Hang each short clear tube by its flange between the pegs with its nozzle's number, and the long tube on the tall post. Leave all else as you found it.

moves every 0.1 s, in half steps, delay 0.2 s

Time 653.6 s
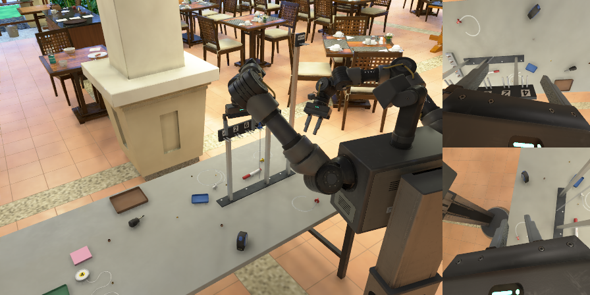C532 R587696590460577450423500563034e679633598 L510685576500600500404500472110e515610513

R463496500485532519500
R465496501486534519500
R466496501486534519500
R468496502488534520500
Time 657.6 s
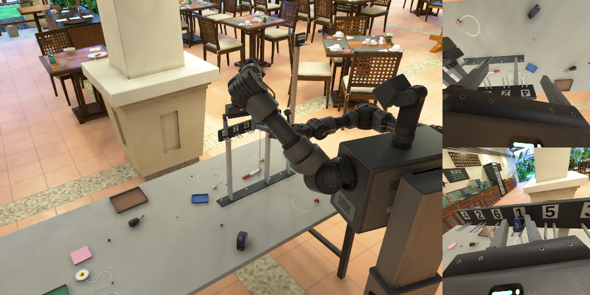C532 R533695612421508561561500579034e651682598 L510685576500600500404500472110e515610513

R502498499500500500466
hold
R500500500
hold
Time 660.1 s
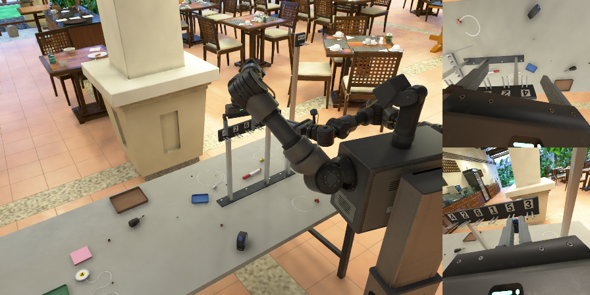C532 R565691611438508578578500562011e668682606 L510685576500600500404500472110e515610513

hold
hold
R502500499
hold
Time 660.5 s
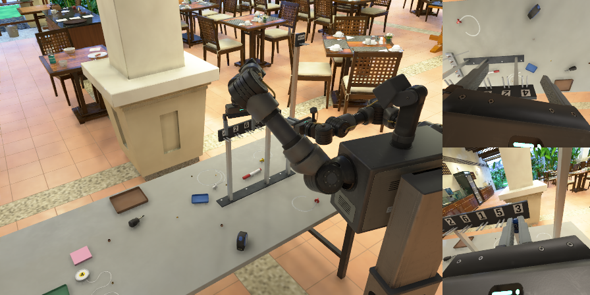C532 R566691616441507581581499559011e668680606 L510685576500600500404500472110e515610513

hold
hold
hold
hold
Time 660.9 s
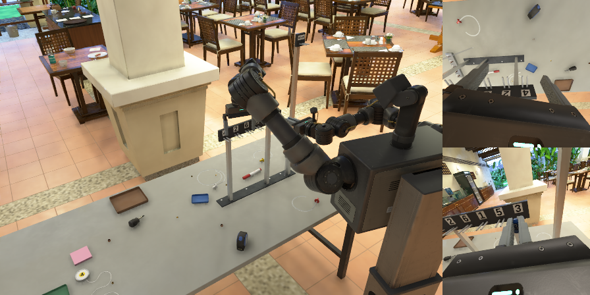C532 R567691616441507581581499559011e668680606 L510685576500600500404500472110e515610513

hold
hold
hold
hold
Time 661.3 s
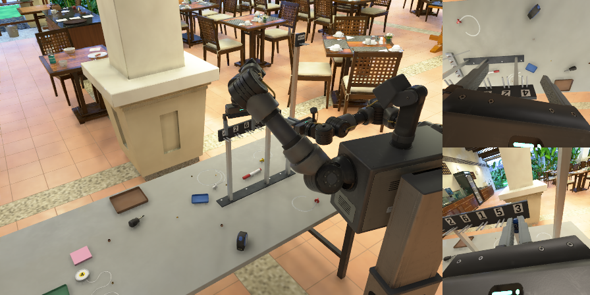C532 R567691616441507581581499559011e668680606 L510685576500600500404500472110e515610513

R489502518499500502500
R478506535
R471506544
R472508542e489506493
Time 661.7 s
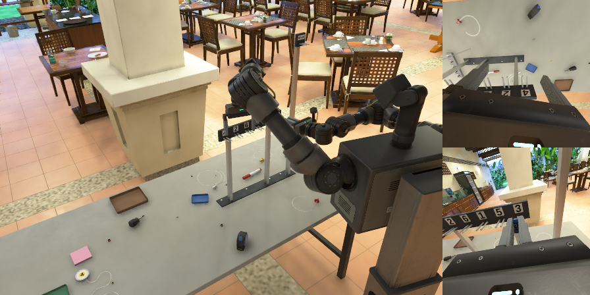C532 R565692618442507581581500559011e667679606 L510685576500600500404500472110e515610513

R475506539
R479508532
R486506521
R493510511
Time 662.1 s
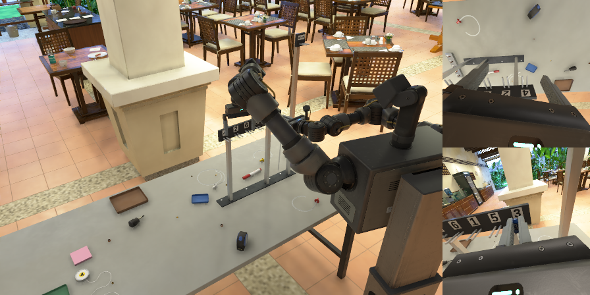C532 R560693626442507581581500559011e665680605 L510685576500600500404500472110e515610513

hold
R499502502500500500519
R502500501
hold
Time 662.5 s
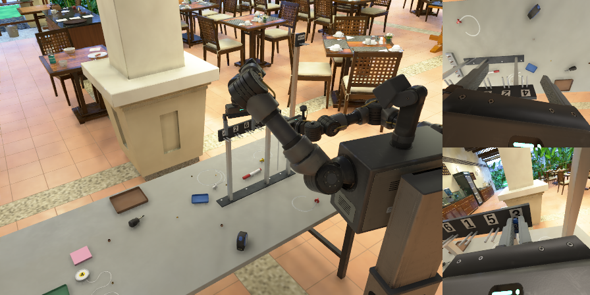C532 R558695629441507581581500559011e665680605 L510685576500600500404500472110e515610513

hold
hold
hold
hold
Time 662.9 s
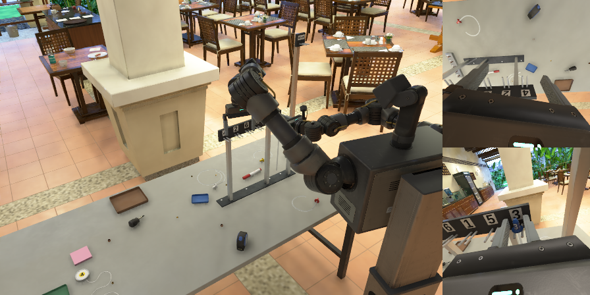C532 R558695629441507581581500559030e665680605 L510685576500600500404500472110e515610513

R514496481
R528492460
R539486442
R542484437500500500504 L502498499
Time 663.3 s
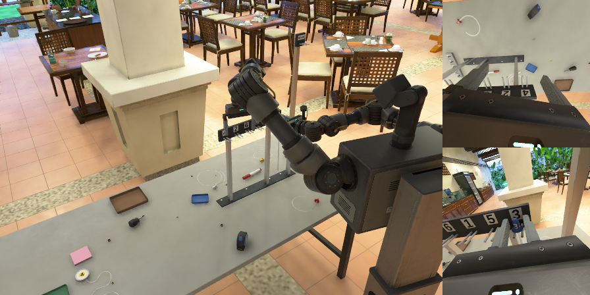C532 R559695628441507581581500559030e665680605 L510685576500600500404500472110e515610513

R541488443
R537498454
R535512472498496499500
R536528489495488496500
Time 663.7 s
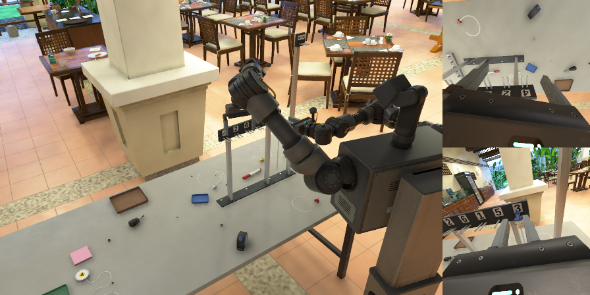C532 R568692615441507581581500559034e669679606 L510685576500600500404500472110e515610513

R547548509492484492500
R558566522489480489500
R567578529487478488500e612530516
R573582530485480486500e616544509
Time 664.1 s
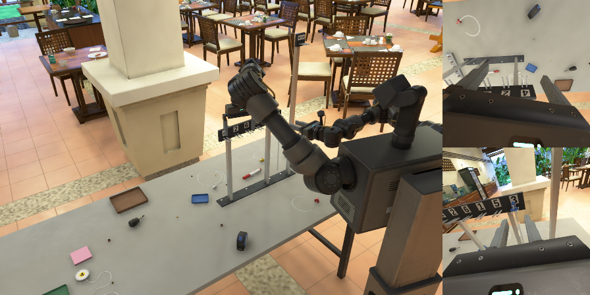C532 R576699613435512575576500565034e682681610 L510685576500600500404500472110e515610513

R576582531484482483500e618544501
R579580530482484481500e611522497
R581580529481486478500e599498496
R585580530480488476500
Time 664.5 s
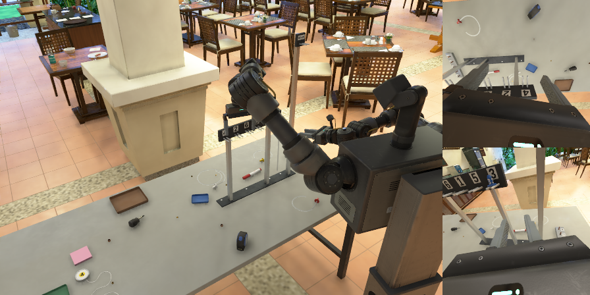C532 R591715620428527564566500575034e706688611 L510685576500600500404500472110e515610513

R589578531480490474500
R591574531481492472500
R593572530479494471500
R595570532479494471500e558472487
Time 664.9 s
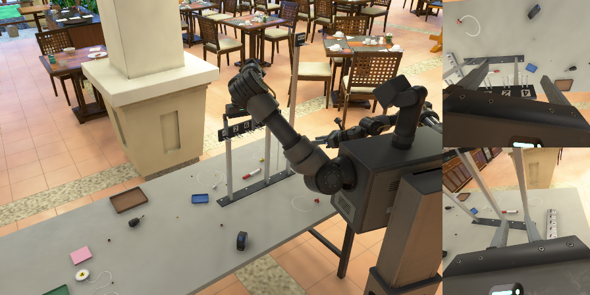C532 R608731626429547553560500580034e722686608 L510685576500600500404500472110e515610513

R594566536481494472500e549474487
R597562541483494472500
R596560543484494475500
R594552549485494477500
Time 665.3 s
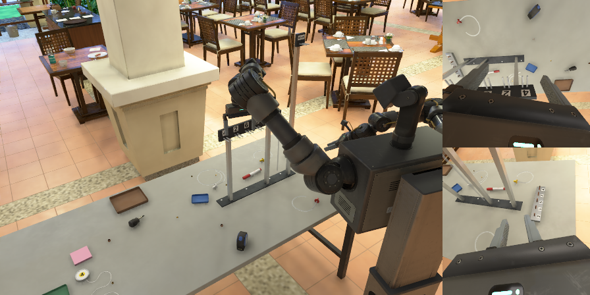C532 R628745633438566542556500583034e733681605 L510685576500600500404500472110e515610513

R593548553487494478500
R592544556487494480500
R590542558488492482500e512490495
R588540557490490483500
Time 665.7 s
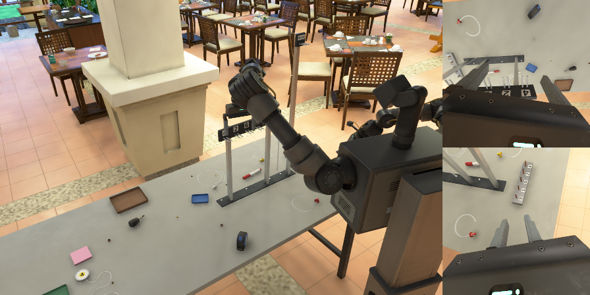C532 R647756642448579532552499585034e740680603 L510685576500600500404500472110e515610513

R579544545491488481500
R569552527489486478500
R558562508490480476500
R548568492490478475500
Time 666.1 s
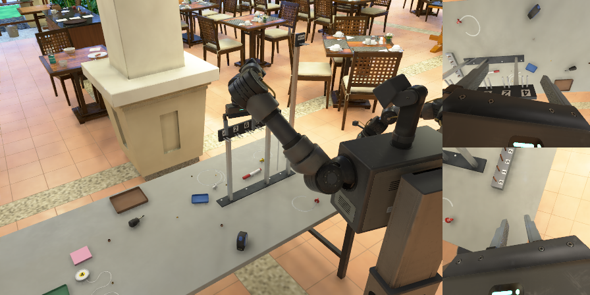C532 R664765653456587522545500589034e739680603 L510685576500600500404500473110e515610513

R536566483492478475500
R523558477494480478500
R515546477495484482500
R509534482495490486500
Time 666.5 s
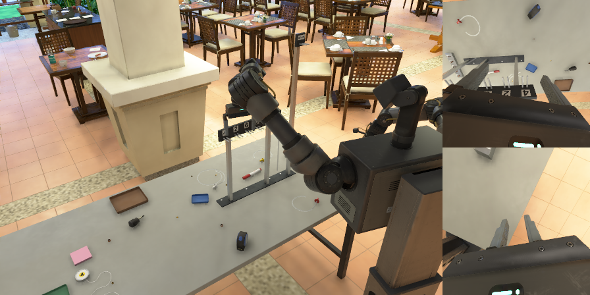C532 R673778651469594511531500595034e732682606 L510685576500600500404500472110e515610513

R505518489498494493500
hold
hold
hold
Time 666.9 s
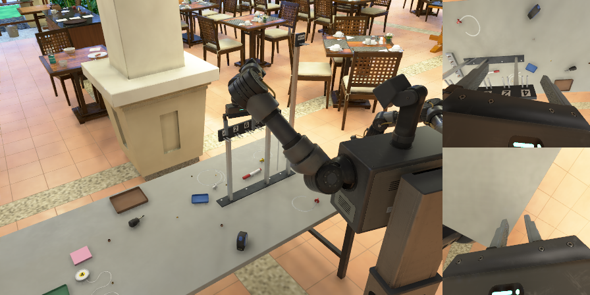C532 R674784648476597506525500597034e729684607 L510685576500600500404500472110e515610513

R500494500 L500496500
R500482500e498478501 L500482500e500482500
R500464500e496460501 L500464500e500464500
R498450499e498450501 L501450498e500452500
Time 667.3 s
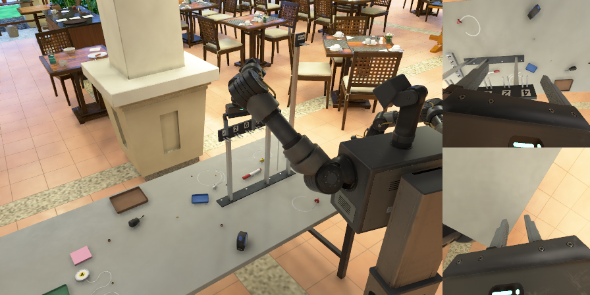C532 R675783648476597506525500597034e729682607 L510683576500600500404500472110e516608513

R501450498e500452500 L501450498e502452501
R500458500e498456499 L500458500e498456499
R500472500e498470501 L500472500e498470499
hold
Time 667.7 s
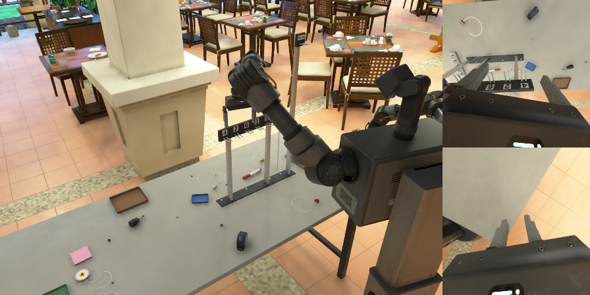C532 R675773648476597506525500597034e729672607 L510673576500600500404500472110e516599513

hold
hold
L500498500
hold
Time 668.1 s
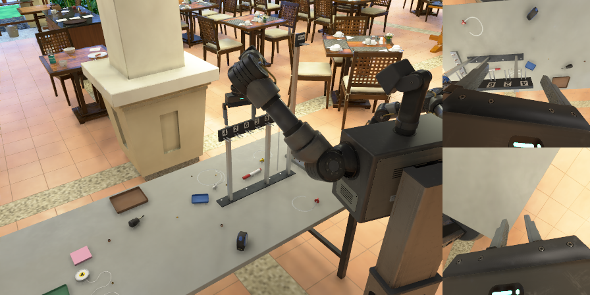C532 R674772648476597506525500597034e729671607 L510672576500600500404500472110e515597513

hold
B505500506
B514500518
B525501532
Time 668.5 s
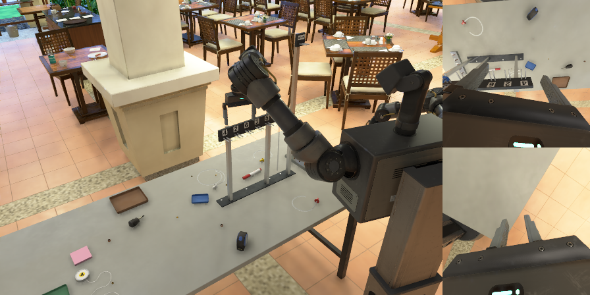C532 R674772648475597506524500597034e728671608 L510672576500600500404500472110e515597513

R492504506 L492506506 B534501545
B543502556
L491504502 B550503565
R496500501 B555504571
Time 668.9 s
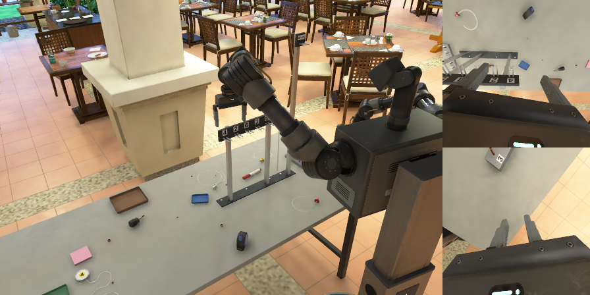C532 R648772664475597503512500599034e707671631 L494672572500600500408500460110e508597509

L497500497 B557504573
B558504573
B556504571
B553503568
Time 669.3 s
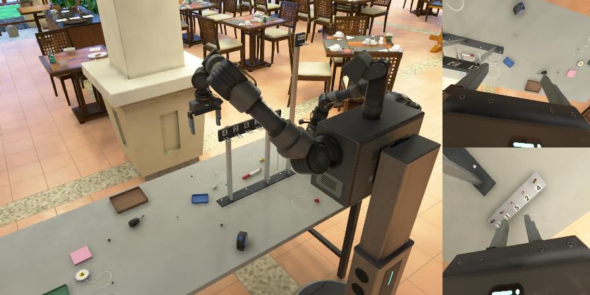C532 R604772682475597498492500600034e675671656 L472672561500600500418500443110e498597503

B548503561
B540502552
L505498497 B531502540
R507496498 B521501527
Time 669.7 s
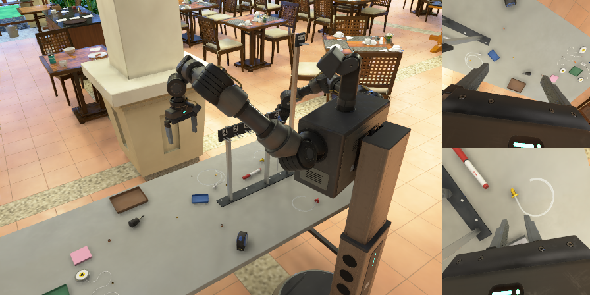C532 R553772691476597493471500596034e621671684 L449673545500600500432500427110e487597493

L508496500 B510501512
R510496501
L508494502
hold
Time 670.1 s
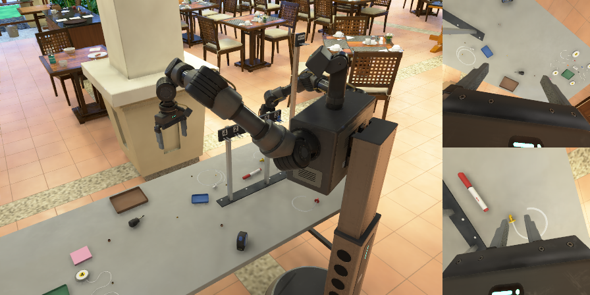C532 R541772692477597492467500594034e610671688 L445673541500600500435500424110e485597491

hold
hold
hold
hold
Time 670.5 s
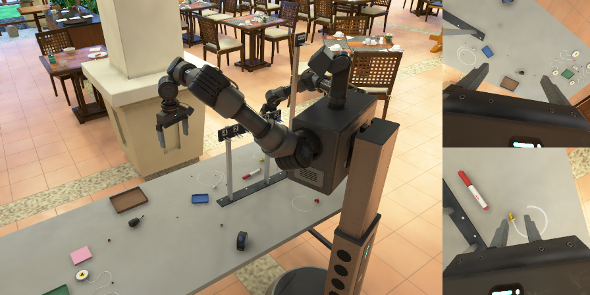C532 R542772692476597492467500594034e610671688 L445672541500600500435500424110e485597491

L504498499
hold
hold
R504514493502494494500 B500500500
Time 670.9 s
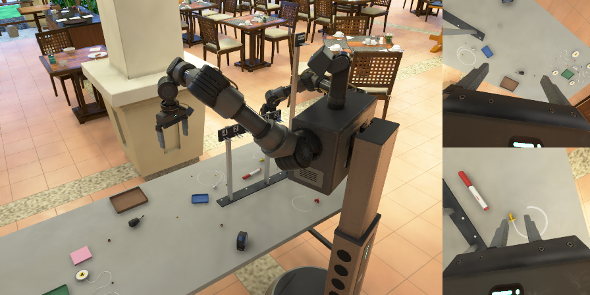C532 R542772692476597492467500594034e610671688 L445672541500600500435500424110e485597491

R511528484503490490500
R517538478506486487500
R518540478506486485500
R515534477506486487500
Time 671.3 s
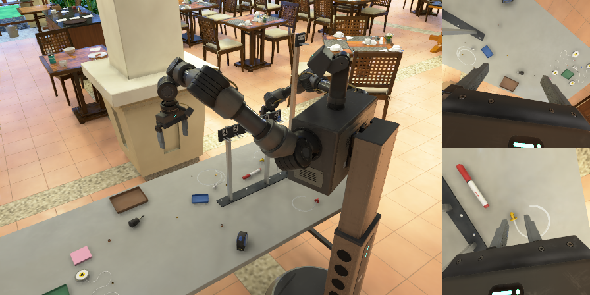C532 R544776690482598492461500592034e607672687 L445672541500600500435500424110e485597491

R511526482505490491500
R507514489
hold
hold
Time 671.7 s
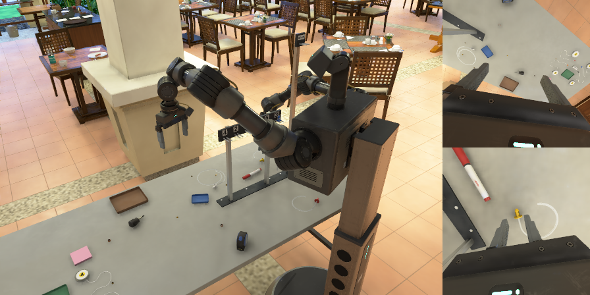C532 R546782686489599495455500589034e602675685 L445672541500600500435500424110e485597491

hold
hold
hold
R498518501
R498536501501498498500
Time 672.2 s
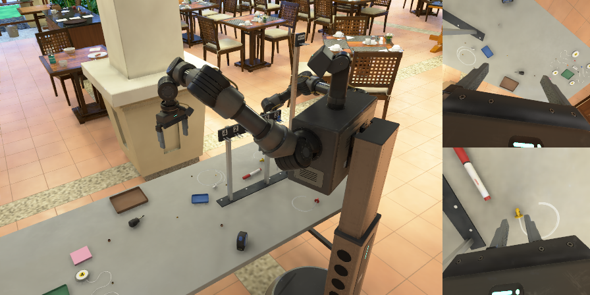C532 R546782686489599494455500589034e602675685 L445672541500600500435500424110e485597491

R498550499
R494550500
R494550498
R496542499
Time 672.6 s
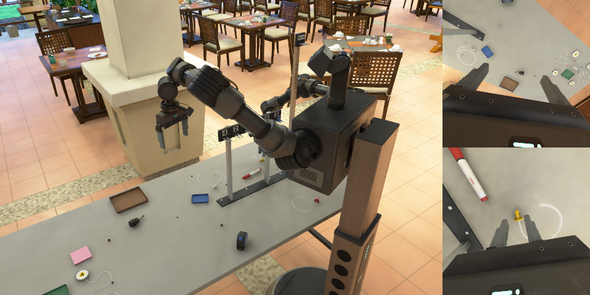C532 R545789686490599494454501589034e599681683 L445672541500600500435500424110e485597491

R497534497
R499524498
R498514499
hold
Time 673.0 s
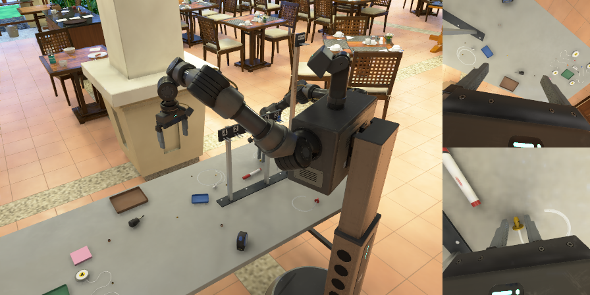C532 R544798686490599494454501589034e596687680 L445672541500600500435500424110e485597491

R500500500
R502498501500500500466
hold
R500500500
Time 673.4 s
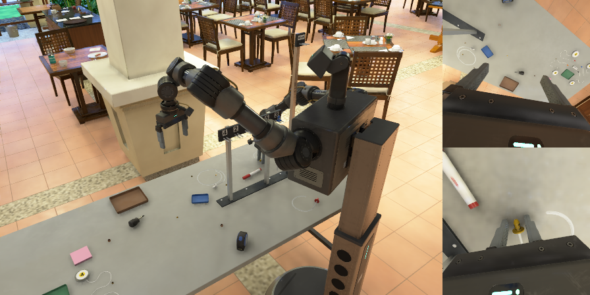C532 R544799686490599495454500589034e596687680 L445672541500600500435500424110e485597491

hold
hold
hold
hold
